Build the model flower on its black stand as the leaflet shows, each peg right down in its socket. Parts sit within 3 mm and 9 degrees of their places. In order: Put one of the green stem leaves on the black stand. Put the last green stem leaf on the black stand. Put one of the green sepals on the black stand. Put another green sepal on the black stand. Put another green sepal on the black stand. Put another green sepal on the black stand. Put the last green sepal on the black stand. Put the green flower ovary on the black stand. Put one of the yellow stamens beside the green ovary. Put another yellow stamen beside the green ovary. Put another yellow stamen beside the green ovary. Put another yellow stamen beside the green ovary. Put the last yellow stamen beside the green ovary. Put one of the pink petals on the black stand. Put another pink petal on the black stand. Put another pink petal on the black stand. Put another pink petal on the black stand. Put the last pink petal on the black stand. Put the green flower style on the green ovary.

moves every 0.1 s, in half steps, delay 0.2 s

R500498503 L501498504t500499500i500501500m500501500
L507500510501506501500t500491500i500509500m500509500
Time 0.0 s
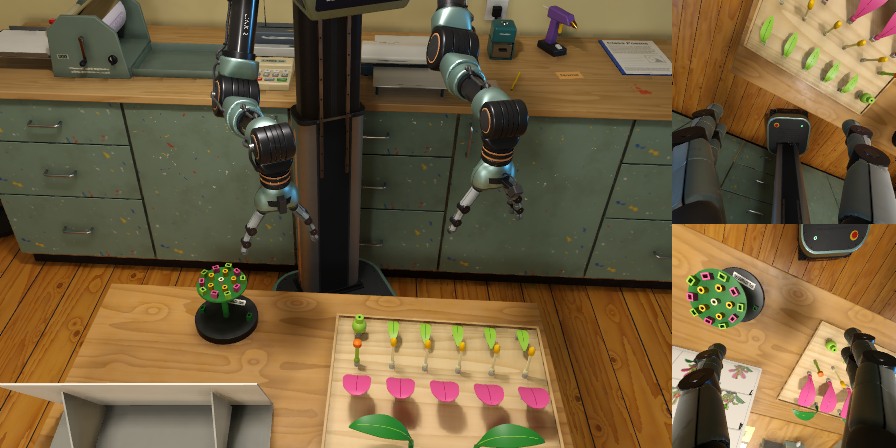C538 R470716509500600500593500536126t500425646i512574647m488574647e442671583 L577705515500600500407500464126t500575645i512426647m488426647e564648594

L519504518501516504500t500488500i500512500m500512500
L539514538500534506500t500489500i500511500m500511500
L560526564499556504500t500492500i500511500m500511500
L573532585496574504500t500493500i500511500m500511500
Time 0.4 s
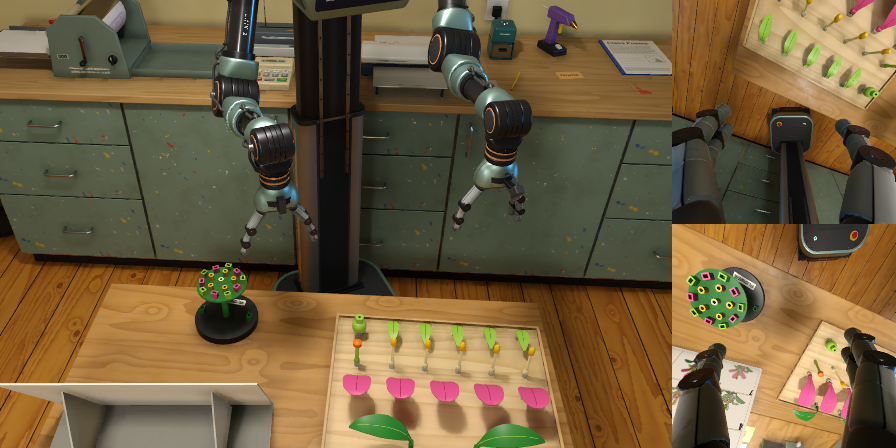C538 R470716509500600500593500536126t500425646i512574647m488574647e442671583 L579706517498600501404499471112t500565646i512436647m488436647e565649594

L578534598494584503500t500494500i500511500m500511500
L579534605494588500500t500494500i500511500m500511500
L581534609494590500500t500494500i500511500m500511500
L578532606493588499500t500493500i500511500m500511500
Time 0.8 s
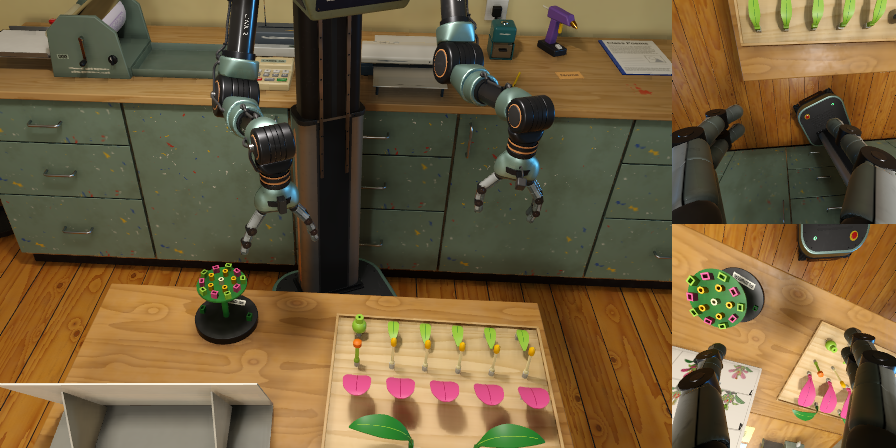C538 R470716509500600500593500536126t500425646i512574647m488574647e442671583 L596714537496600499406497533088t500556646i512450647m488450647e572665613

L578532609493590496500t500492500i500504500m500504500
L574530608494588494500t500491500i500505500m500505500
L574530611494588494500t500491500
L571528608496586493500t500501500i500501500m500501500
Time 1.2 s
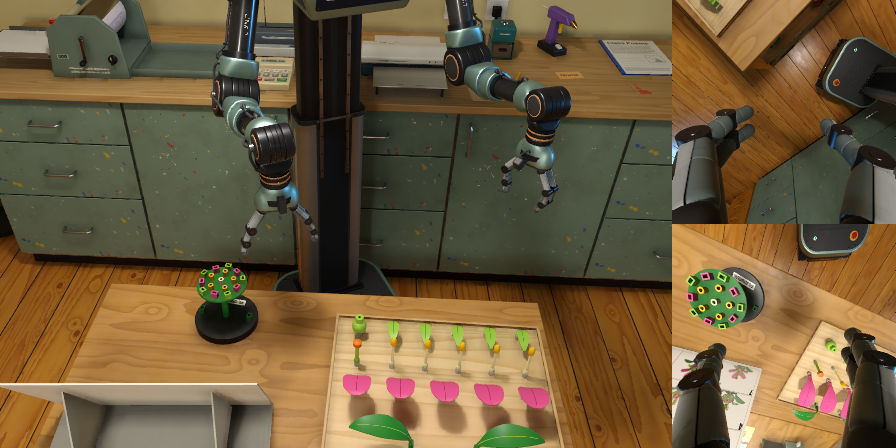C538 R470716509500600500593500536126t500425646i512574647m488574647e442671583 L610720557497600496438501579072t500548646i512459647m488459647e581672630

L566524601496580493500t500493499i500509499m500509499
L549518579496562493500t500496500i500501500m500501500
L530510552497542494500
L516504527500522497500t500498500
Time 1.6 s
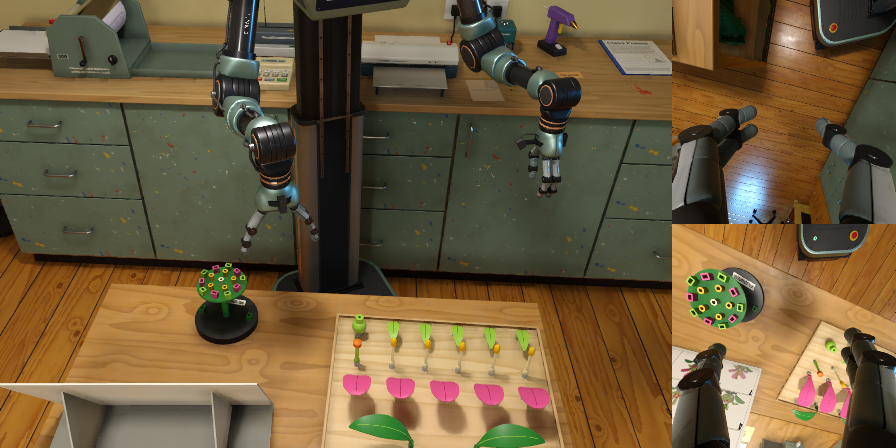C538 R470716510500600500593500536126t500425646i512574647m488574647e442671583 L625726578499600494493506600060t500542646i512464647m488464647e595673654

L504500510501508499500i500499500m500499500
L500500503
hold
hold
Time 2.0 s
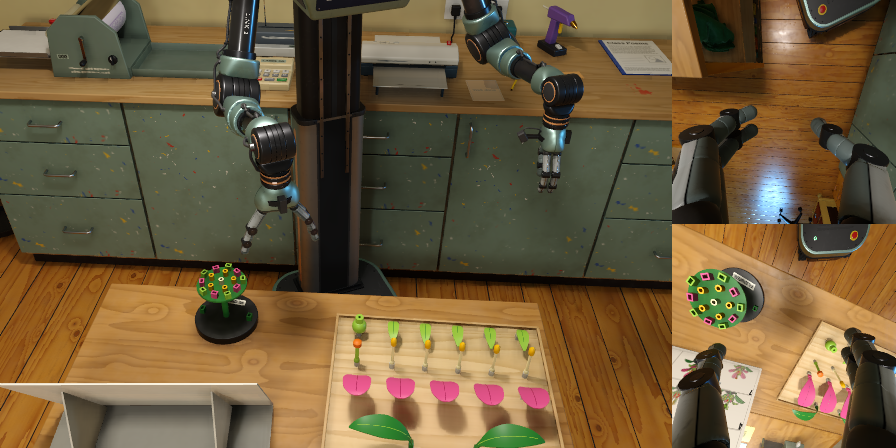C538 R470716509500600500593500536126t500425646i512574647m488574647e442671583 L628727583500600494508506599059t500539646i512463647m488463647e599670662

hold
hold
L499496504
hold
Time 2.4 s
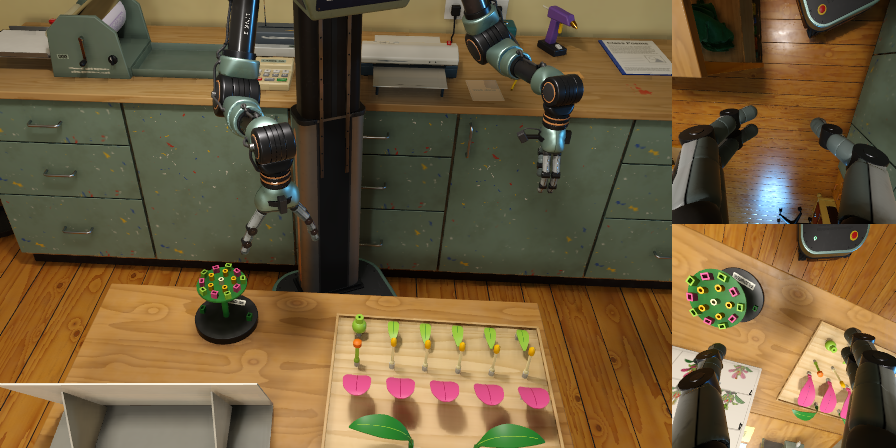C538 R470716510500600500593500536126t500425646i512574647m488574647e442671583 L628727583500600494508506599059t500539646i512463647m488463647e599671661

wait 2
B500500498
B501502494
L497498503 B502504487
B503506480
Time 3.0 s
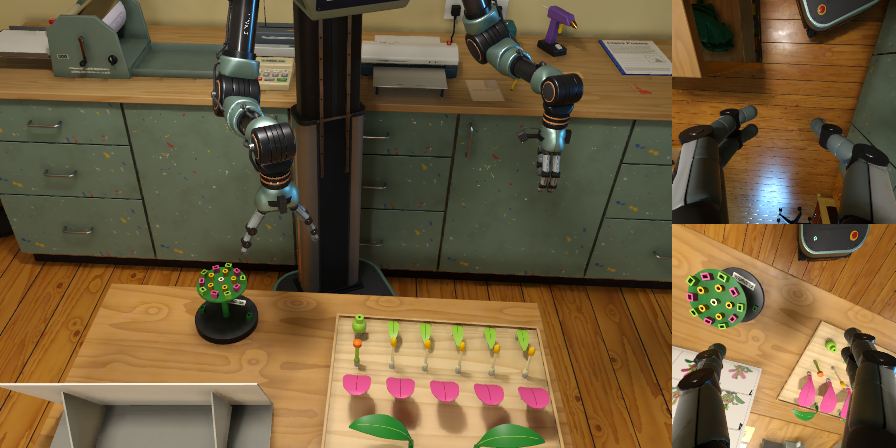C538 R470716510500600500593500536126t500425646i512574647m488574647e442671583 L628727583500600494508506599059t500539646i512463647m488463647e600670661

R501498501 B504507473
B504509467
B505510461
B506512455
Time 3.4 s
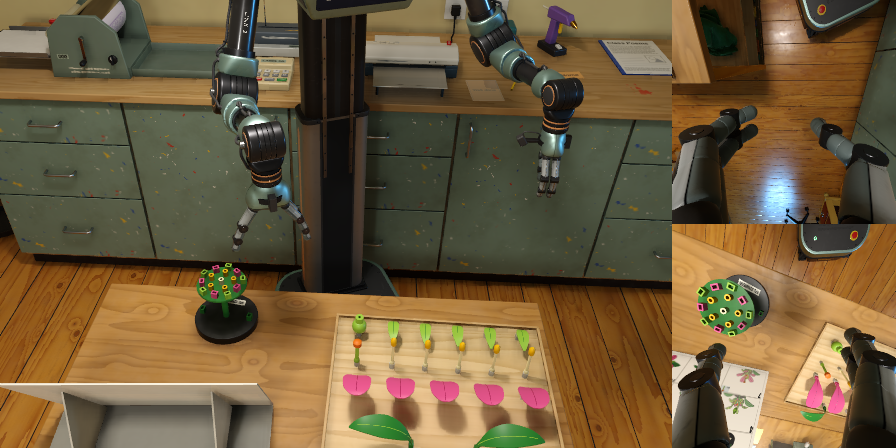C538 R465716511500600500595500531126t500425646i512574647m488574647e441671586 L626727577500600494513506599059t500539646i512463647m488463647e602671656

B508514449
B508515444
B509516438
B510517434
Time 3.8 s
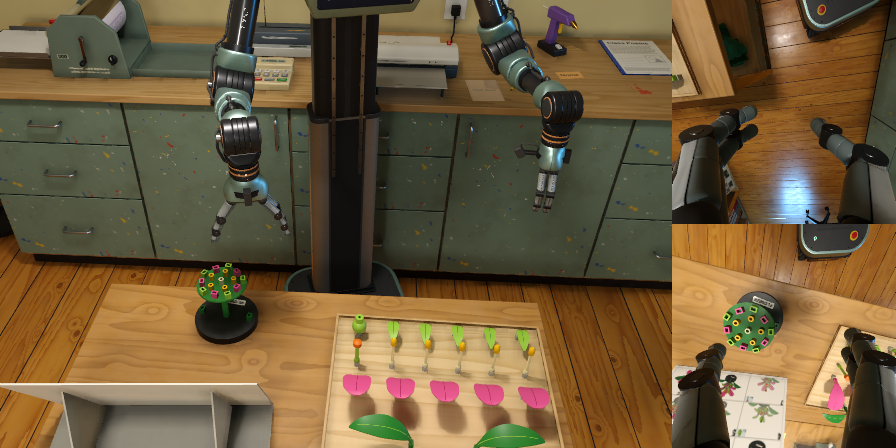C538 R452716517500600500598500519126t500425646i512574647m488574647e439671594 L621727561499600494526506596059t500539646i512463647m488463647e608671643

B511519430
B511520425
B511521422
B512521419
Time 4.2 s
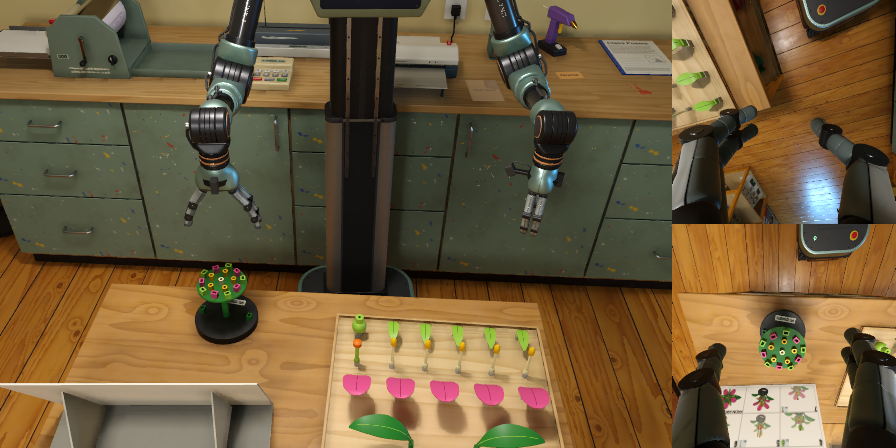C538 R436716527500600500600500500126t500425646i512574647m488574647e437671606 L610727538498600494544506590059t500539646i512463647m488463647e612671621

B513522417
B513522417
B513523412
B513523413
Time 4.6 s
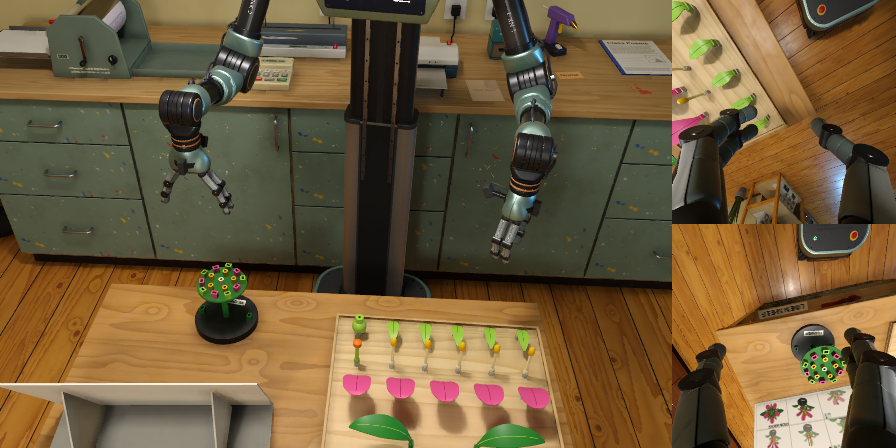C538 R417716547500600500596500473126t500425646i512574647m488574647e439671624 L588727512497600495566506575059t500539646i512463647m488463647e611671588

B513523411
B513523413
B513523412
B513523414
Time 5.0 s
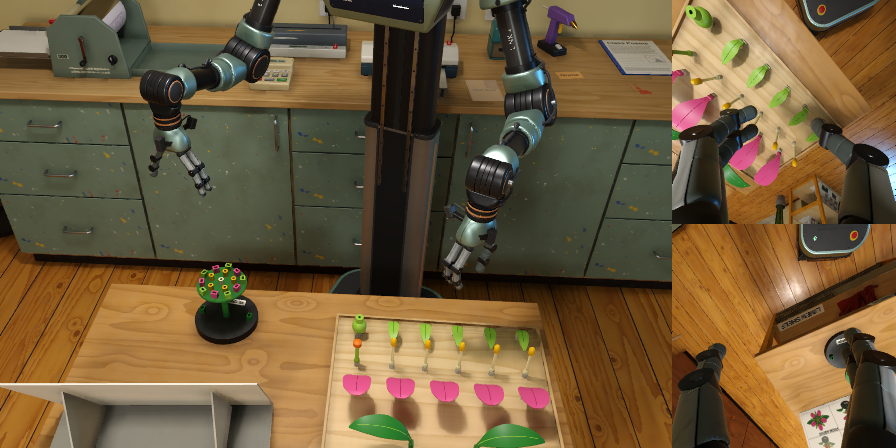C538 R406716567500600500588500452126t500425646i512574647m488574647e443671636 L564727495496600496581506558059t500539646i512463647m488463647e605671567

B513522416
B513522418
B512521420
B511520424
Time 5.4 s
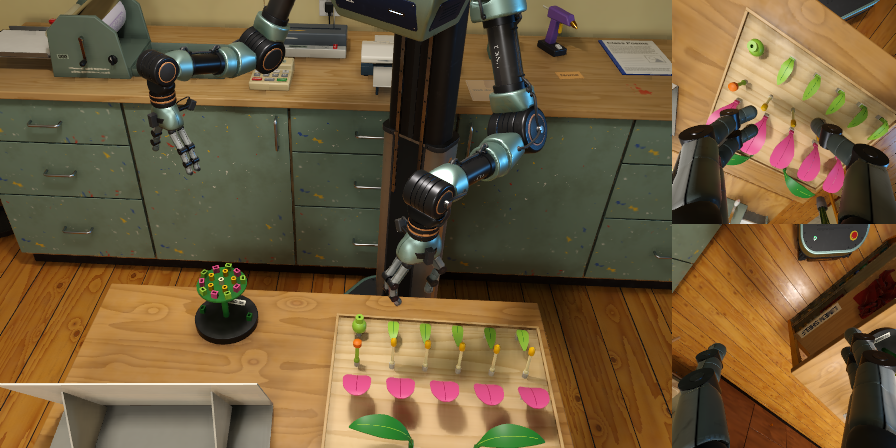C538 R398716595500600500571500430126t500425646i512574647m488574647e455671652 L530727481494600497594506533059t500539646i512463647m488463647e588671537

B511519428
B510518432
B509516437
B509515441
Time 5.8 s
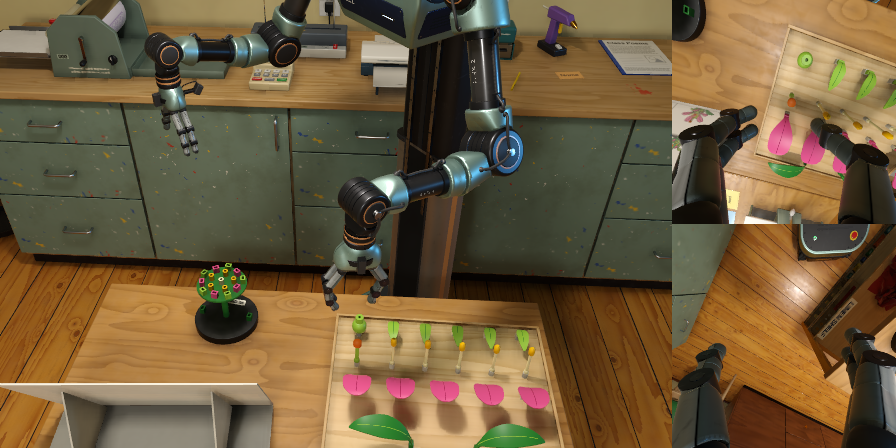C538 R398716618500600500554500416126t500425646i512574647m488574647e465671661 L501727478494600498599506512059t500539646i512463647m488463647e570671520

B508514448
B506513454
B505511459
B505510464
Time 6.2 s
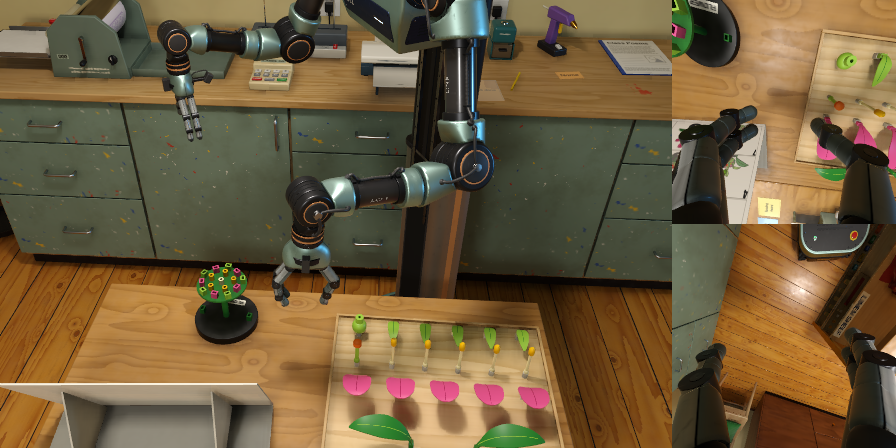C538 R400716635500600500539500408126t500425646i512574647m488574647e474671666 L479727480494600499600506495059t500539646i512463647m488463647e555671510

B504508470
B503506477
B502504485
L501498501 B502503491
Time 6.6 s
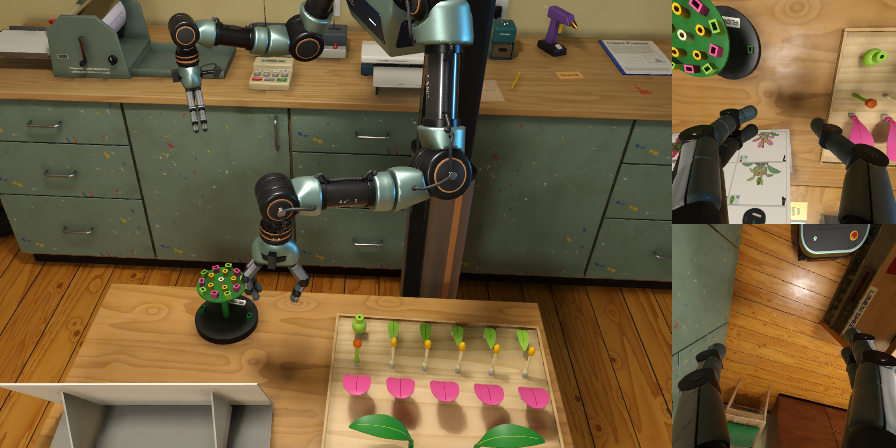C538 R404716644500600500531500405126t500425646i512574647m488574647e479671667 L468727482494600500599506486059t500539646i512463647m488463647e548670506

hold
hold
hold
hold
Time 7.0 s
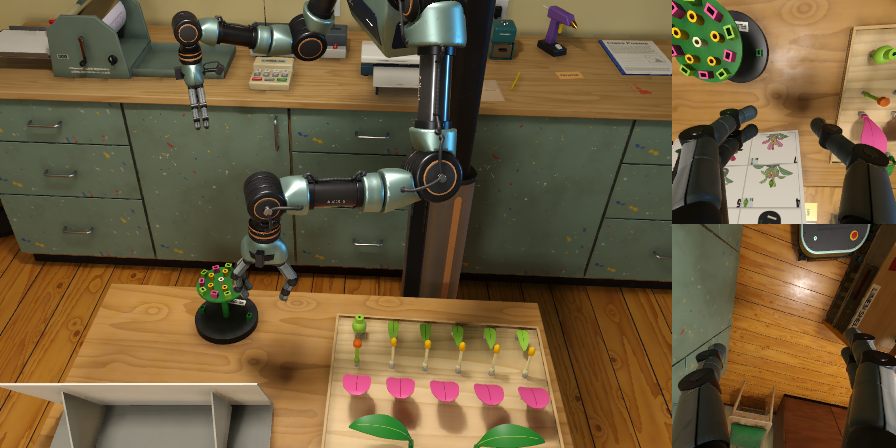C538 R405716647500600500528500404126t500425646i512574647m488574647e480671668 L464727483494600500598506483059t500539646i512463647m488463647e544670504

L511502491500508500500
L522508477500516500500
L545518454500532500500
L561526434499546501500
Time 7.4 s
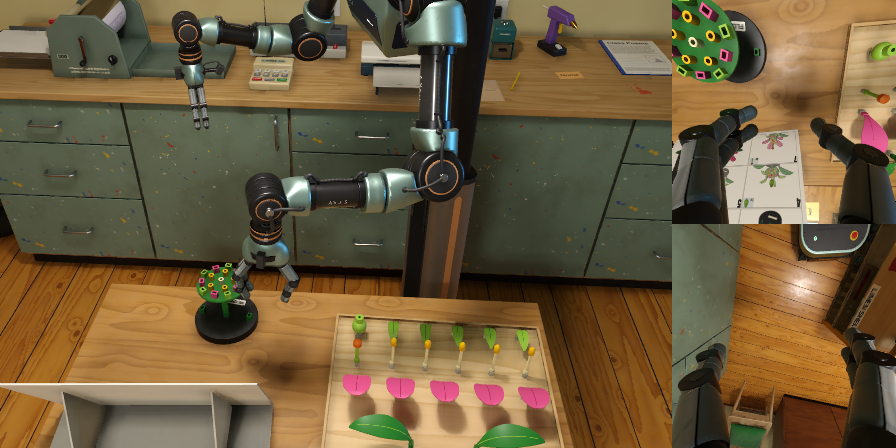C538 R405716647500600500528500404126t500425646i512574647m488574647e480671668 L466728481494600501597506477059t500539646i512463647m488463647e547669502

L577532421499556501500
L586534411499564501500
L589532411499566501500
L589532411497566503500
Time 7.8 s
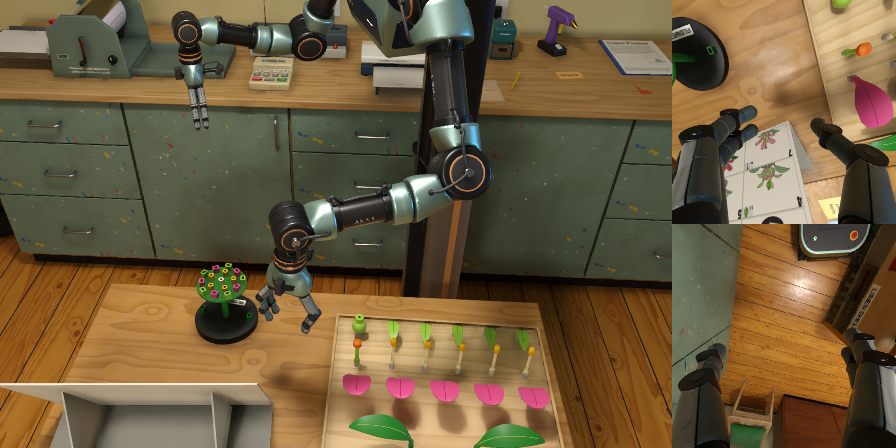C538 R405716647500600500528500404126t500425646i512574647m488574647e480671668 L479734467494600502585506447059t500539646i512463647m488463647e555663493

L591532412496566504500
L592530414496566507500
L594528415496564507500
L592526417493564507500
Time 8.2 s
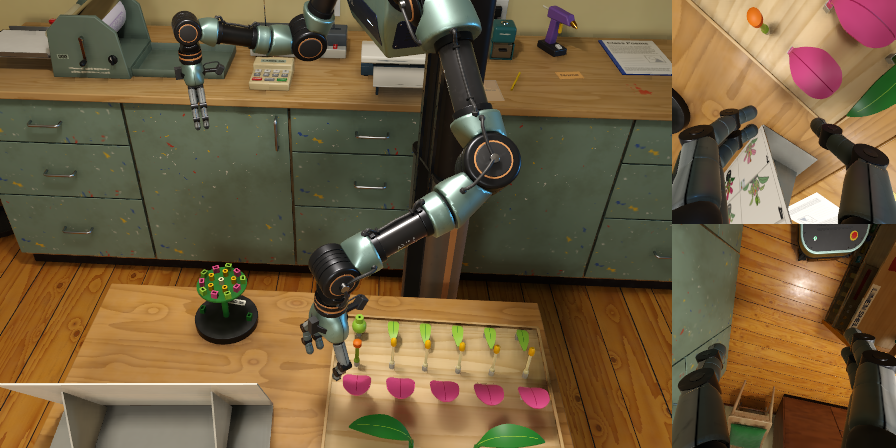C538 R405716647500600500528500404126t500425646i512574647m488574647e480671668 L497741449493600503551506414059t500539646i512463647m488463647e564651483

L587524425490560507500
L578520437489554509500
L562516454492540506500
L541510473493526504500
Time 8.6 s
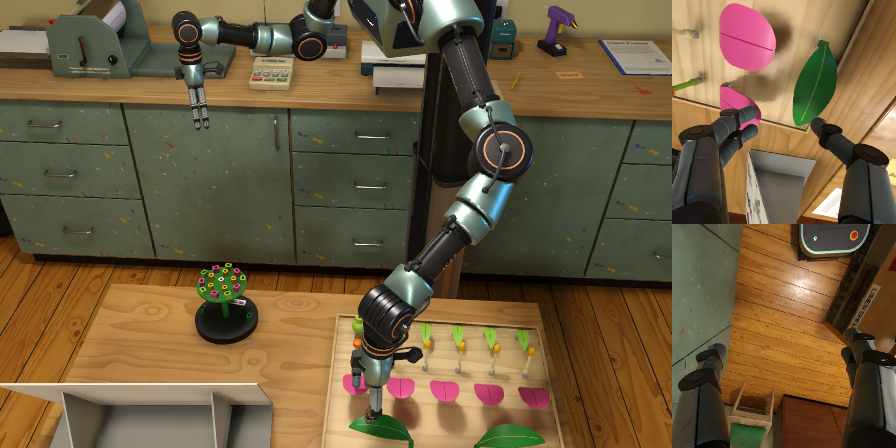C538 R405716647500600500528500404126t500425646i512574647m488574647e480671668 L518748430488599503504503400059t500539646i512463647m488463647e568644478

L517502488496514501500
hold
hold
L501498504
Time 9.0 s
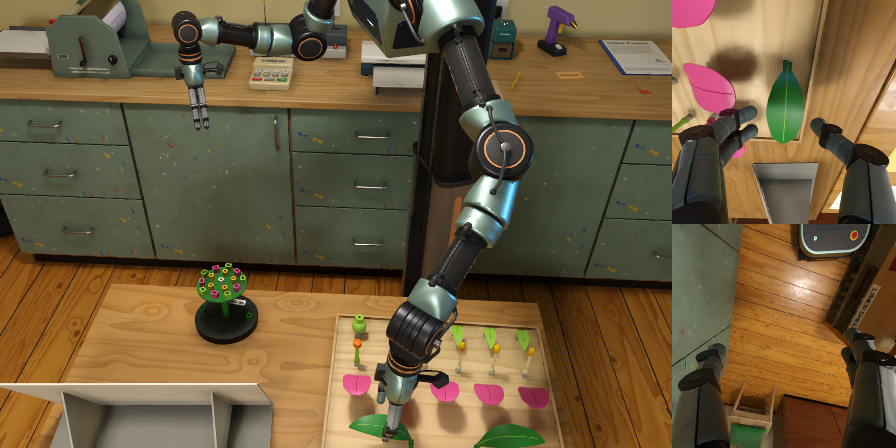C538 R405716647500600500528500404126t500425646i512574647m488574647e480671668 L523749426487599501492500400059t500539646i512463647m488463647e568644478

hold
hold
hold
hold
hold
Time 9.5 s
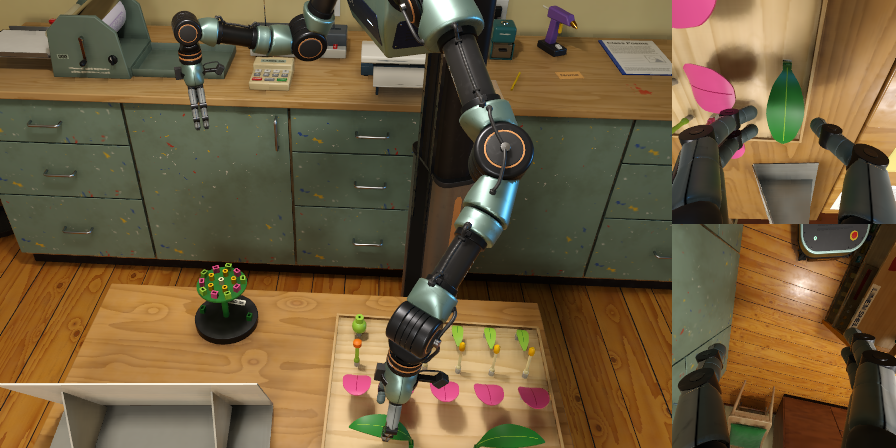C538 R405716647500600500528500404126t500425646i512574647m488574647e480671668 L523749426487599501492500400059t500539646i512463647m488463647e568644478

L499498504
hold
L500496503
hold
hold
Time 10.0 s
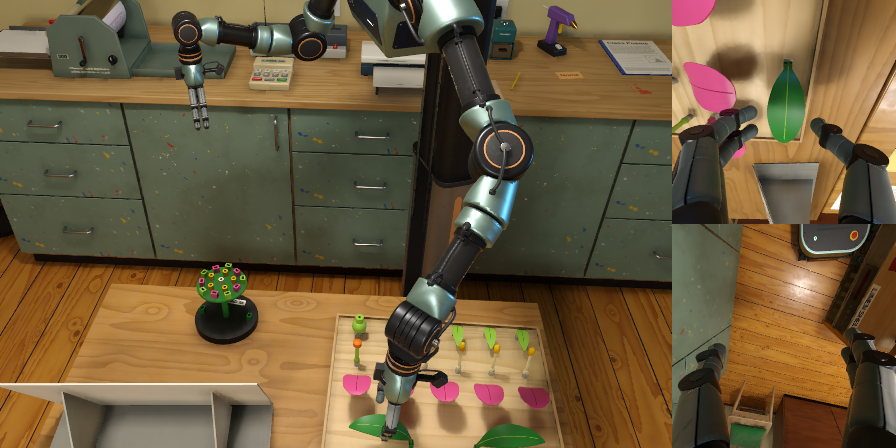C538 R405716647500600500528500404126t500425646i512574647m488574647e480671668 L523749426487599501492500400059t500539646i512463647m488463647e568645478

L499508499
L499518496
L499522499
L497520500
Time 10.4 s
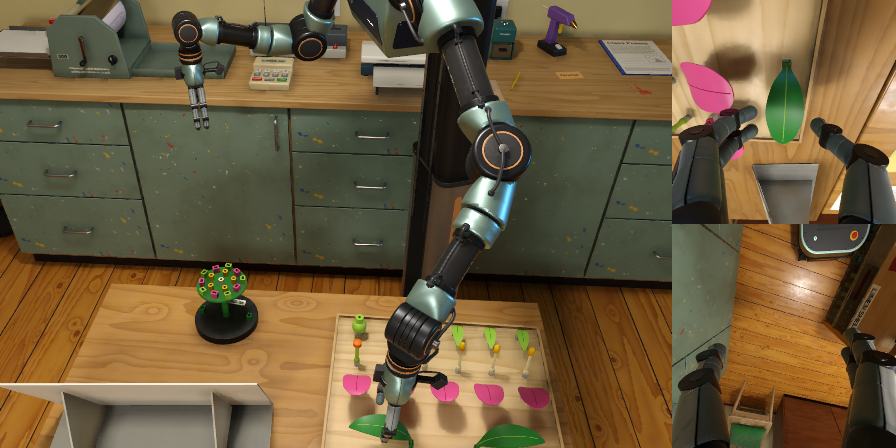C538 R405716647500600500528500404126t500425646i512574647m488574647e480671668 L522750426487599501492500400059t500539646i512463647m488463647e567645479

L499514501
L500508503
hold
hold
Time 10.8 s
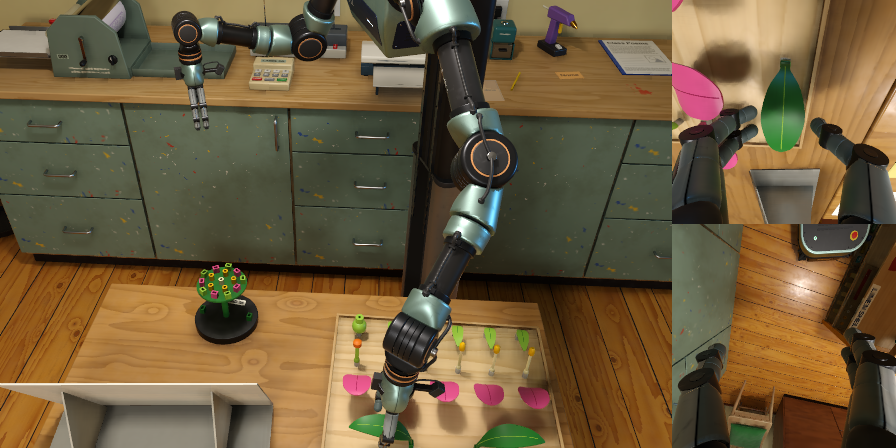C538 R405716647500600500528500404126t500425646i512574647m488574647e480671668 L522755425487599501492500400059t500539646i512463647m488463647e562650480

hold
hold
hold
L503498500
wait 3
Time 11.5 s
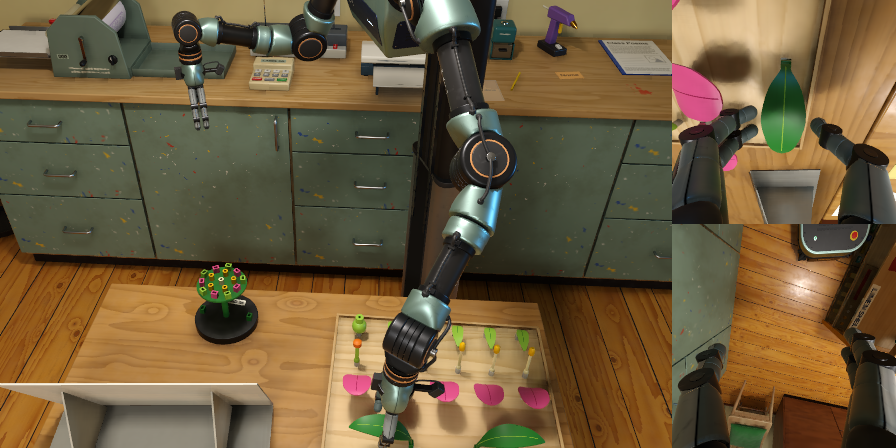C538 R405716647500600500528500404126t500425646i512574647m488574647e480671668 L522755425487599501492500400059t500539646i512463647m488463647e561650481

Lt500495500i500505500m500505500
hold
Lt500495500i500505500m500505500
Lt500495500i500505500m500505500
Lt500495500i500505500m500505500
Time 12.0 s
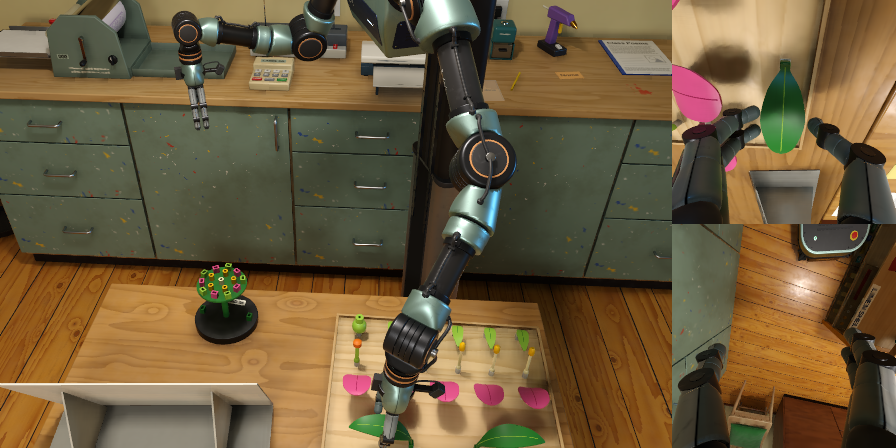C538 R405716647500600500528500404126t500425646i512574647m488574647e480671668 L522755425487599501492500400051t500535646i512466647m488466647e561650481

Lt500497499i500503499m500503499
Lt500494499i500504499m500504499
hold
Li500505499m500504499
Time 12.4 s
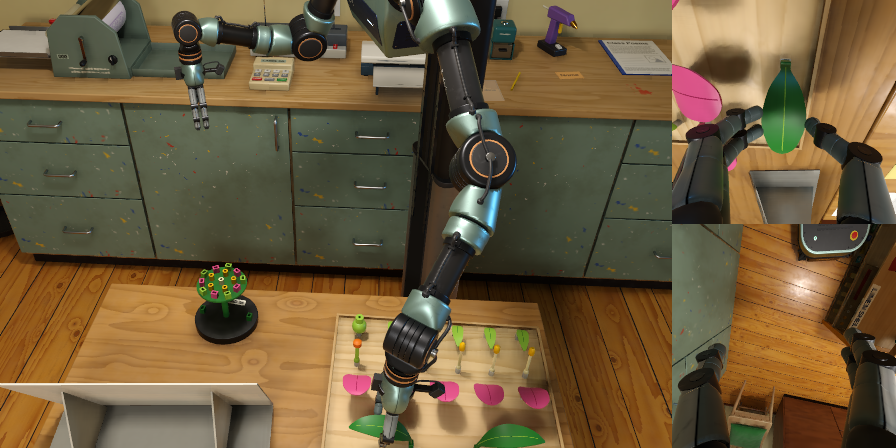C538 R405716647500600500528500404126t500425646i512574647m488574647e480671668 L522755425487599501492500400046t500532646i512469647m488470647e561650481

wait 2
L501478501
L500462503
L489464509501502501500
L473474516
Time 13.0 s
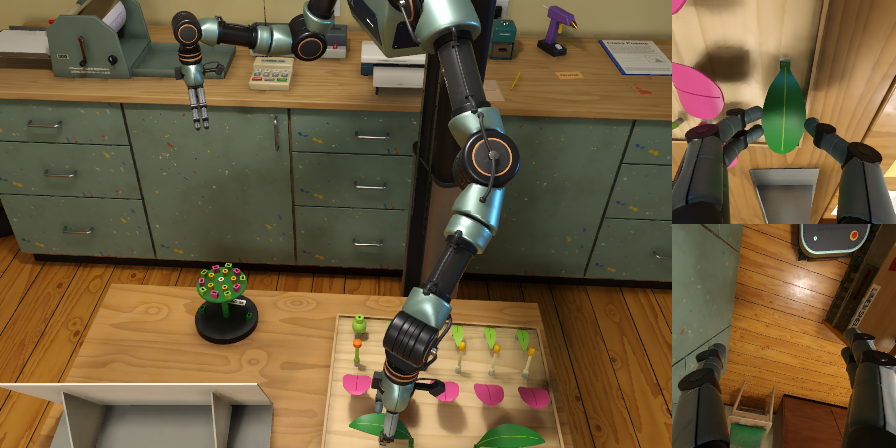C538 R405716647500600500528500404126t500425646i512574647m488574647e480671668 L522751425487599501492500400045t500532646i512470646m488470646e565647479

L441476526501502501500
L416480538504504501500
L390480547503504503500
L383482551
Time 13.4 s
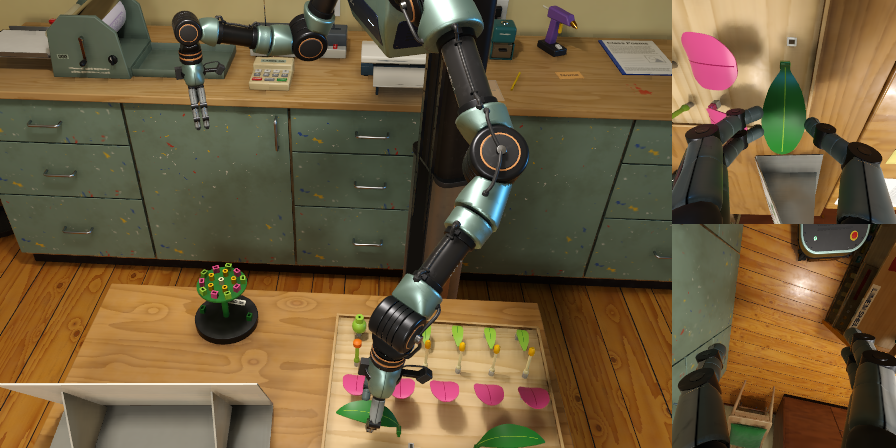C538 R405716647500600500528500404126t500425646i512574647m488574647e480671668 L513747429486599502490501400045t500532646i512470646m488470646e565646478

L382484558500502503500
L385488564
L388494569501498501500
L389498577503496503500
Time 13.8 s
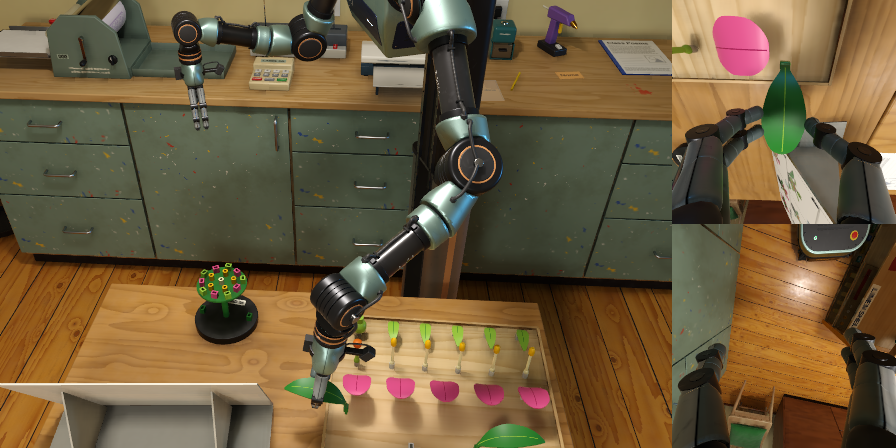C538 R404716647500600500528500404126t500425646i512574647m488574647e480671668 L489744439485599504488502401045t500532646i512470646m488470646e556653482

L394500578503498503500
L392498579503498503500
L392496579503496503500
L392492576
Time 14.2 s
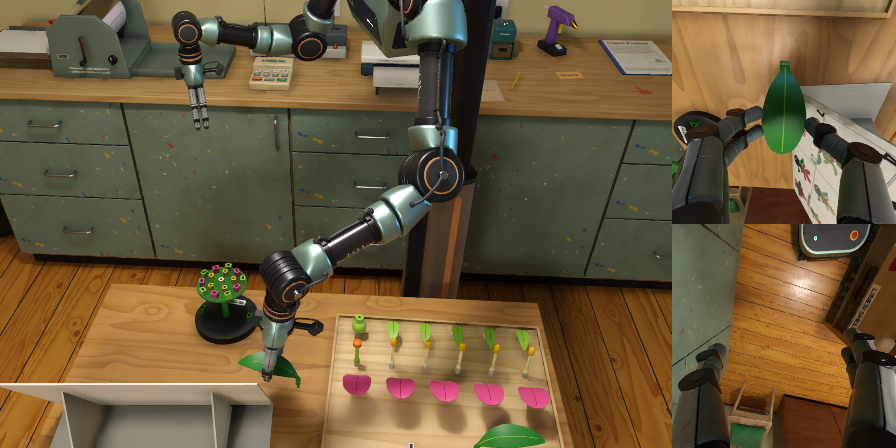C538 R405716647500600500528500404126t500425646i512574647m488574647e480671668 L463744457483598506490504401045t500532646i512470646m488470646e538664494

L391488572500496503500
L392484571499496504500
L391484572497496506500
L392484574496498507500
